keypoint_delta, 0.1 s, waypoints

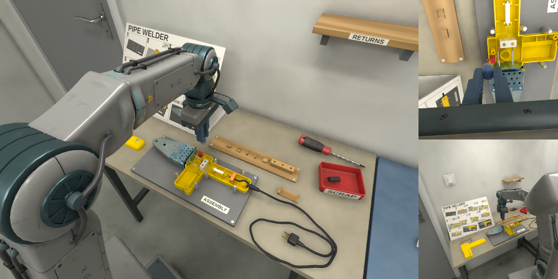R -33 463 437, 0 100 0, -50 0 -87, 14. Camera 567, -2 74 67, 100 3 0

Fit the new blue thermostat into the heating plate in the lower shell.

R478536473499499494505499502
